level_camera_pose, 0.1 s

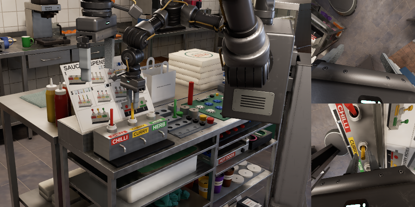R -79 549 1481, 1 100 1, -69 0 73, 29. L -123 223 825, 0 100 0, -30 0 -95, 110. Base. Camera 746, 1 34 94, 100 -3 0
R480637620501600501431500573029 L469556456500600500470500405110 B500500500

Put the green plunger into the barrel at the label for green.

R481628622
